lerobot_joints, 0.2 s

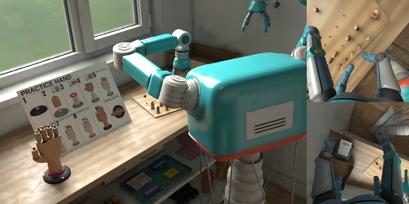R joints 130 78 -93 92 -57 105 131, 438 -324 328, 0 0 -100, 0 100 0, 126, tips 0 -73 123, 72 0 123, 0 72 123, -72 0 123. L joints 99 42 -71 104 -80 92 -2, 422 81 129, 0 1 -100, 9 -100 -1, 31, tips 0 22 123, 96 0 108, 0 -22 124, -93 0 111. Torso joints 299. Base. Camera -936 692 797, 84 -28 -46, -35 -93 -7
{"right_j1.pos": 129.6, "right_j2.pos": 78.1, "right_j3.pos": -93.3, "right_j4.pos": 91.9, "right_j5.pos": -57.3, "right_j6.pos": 104.9, "right_j7.pos": 131.4, "right_grip.pos": 100, "right_thumb_x.pos": 0.0, "right_thumb_y.pos": -72.6, "right_thumb_z.pos": 123.2, "right_index_x.pos": 72.4, "right_index_y.pos": 0.0, "right_index_z.pos": 123.3, "right_middle_x.pos": 0.0, "right_middle_y.pos": 72.4, "right_middle_z.pos": 123.3, "right_ring_x.pos": -72.4, "right_ring_y.pos": 0.0, "right_ring_z.pos": 123.3, "left_j1.pos": 98.6, "left_j2.pos": 42.1, "left_j3.pos": -71.0, "left_j4.pos": 104.2, "left_j5.pos": -79.6, "left_j6.pos": 92.4, "left_j7.pos": -1.6, "left_grip.pos": 25, "left_thumb_x.pos": 0.0, "left_thumb_y.pos": 22.3, "left_thumb_z.pos": 123.0, "left_index_x.pos": 96.2, "left_index_y.pos": 0.0, "left_index_z.pos": 108.4, "left_middle_x.pos": 0.0, "left_middle_y.pos": -22.5, "left_middle_z.pos": 123.5, "left_ring_x.pos": -93.2, "left_ring_y.pos": 0.0, "left_ring_z.pos": 111.3, "t1.pos": 298.7, "forward.pos": 0.0, "left.pos": 0.0, "turn_left.pos": 0.0}

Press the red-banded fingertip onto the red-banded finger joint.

{"right_j1.pos": 129.6, "right_j2.pos": 78.0, "right_j3.pos": -93.2, "right_j4.pos": 91.8, "right_j5.pos": -57.2, "right_j6.pos": 104.9, "right_j7.pos": 131.4, "right_grip.pos": 100, "right_thumb_x.pos": 0.0, "right_thumb_y.pos": -72.5, "right_thumb_z.pos": 123.2, "right_index_x.pos": 72.3, "right_index_y.pos": 0.0, "right_index_z.pos": 123.3, "right_middle_x.pos": 0.0, "right_middle_y.pos": 72.3, "right_middle_z.pos": 123.3, "right_ring_x.pos": -72.3, "right_ring_y.pos": 0.0, "right_ring_z.pos": 123.3, "left_j1.pos": 100.3, "left_j2.pos": 33.4, "left_j3.pos": -73.1, "left_j4.pos": 94.1, "left_j5.pos": -81.5, "left_j6.pos": 90.9, "left_j7.pos": -9.1, "left_grip.pos": 25, "left_thumb_x.pos": 0.0, "left_thumb_y.pos": 22.6, "left_thumb_z.pos": 122.7, "left_index_x.pos": 96.3, "left_index_y.pos": 0.0, "left_index_z.pos": 108.3, "left_middle_x.pos": 0.0, "left_middle_y.pos": -22.4, "left_middle_z.pos": 123.6, "left_ring_x.pos": -96.1, "left_ring_y.pos": 0.0, "left_ring_z.pos": 108.4, "t1.pos": 298.7, "forward.pos": 0.0, "left.pos": 0.0, "turn_left.pos": 0.0}
